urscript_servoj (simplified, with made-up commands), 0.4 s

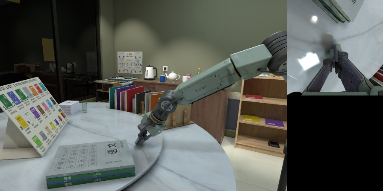R joints -20 120 130 87 33 26 -62, 862 -227 18, 31 -47 -83, 44 -70 56, 0. Torso joints 598. Base. Camera 1038 490 379, -25 -95 -21, -97 25 1
servoj([-0.3525, 2.1027, 2.2767, 1.5115, 0.5769, 0.4499, -1.0842])
rq_move(255)
set_torso([0.598])
set_base([0.000, 0.000, 0.0000])

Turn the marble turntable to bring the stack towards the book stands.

servoj([-0.3076, 2.0839, 2.2250, 1.5483, 0.7748, 0.4404, -1.3148])
set_torso([0.596])
set_base([0.000, 0.000, -0.0007])
